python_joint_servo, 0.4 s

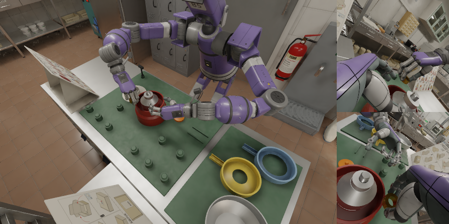R joints 129 32 -89 71 117 -67 -37, 605 -72 1032, 1 0 -100, 28 96 0, 29, tips 15 26 124, 24 69 125, 6 70 125, -10 42 57. L joints 95 55 -66 102 124 -28 31, 553 49 1043, -20 -93 -29, -98 21 0, 63, tips 15 -8 124, 24 -85 125, 7 -85 125, -10 -40 66. Torso joints 378. Base. Camera 892 434 1585, -46 -44 -77, -66 75 -4
right.servo_j([2.258, 0.565, -1.554, 1.246, 2.037, -1.176, -0.651])
right.gripper.move(0.029)
right.move_thumb(0.015, 0.026, 0.124)
right.move_index(0.024, 0.069, 0.125)
right.move_middle(0.006, 0.070, 0.125)
right.move_ring(-0.010, 0.042, 0.057)
left.servo_j([1.658, 0.962, -1.154, 1.777, 2.166, -0.489, 0.534])
left.gripper.move(0.063)
left.move_thumb(0.015, -0.008, 0.124)
left.move_index(0.024, -0.085, 0.125)
left.move_middle(0.007, -0.085, 0.125)
left.move_ring(-0.010, -0.040, 0.066)
torso.move(0.378)
base.move(0.000, 0.000, 0.000)

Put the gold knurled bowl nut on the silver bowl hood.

right.servo_j([2.309, 0.562, -1.505, 1.357, 2.172, -1.320, -0.799])
right.gripper.move(0.014)
right.move_thumb(0.017, 0.042, 0.120)
right.move_index(0.023, 0.061, 0.123)
right.move_middle(0.006, 0.062, 0.122)
right.move_ring(-0.010, 0.042, 0.056)
left.servo_j([1.664, 0.962, -1.156, 1.778, 2.163, -0.489, 0.540])
left.gripper.move(0.062)
left.move_index(0.024, -0.086, 0.125)
left.move_middle(0.007, -0.086, 0.125)
left.move_ring(-0.010, -0.041, 0.065)
torso.move(0.376)
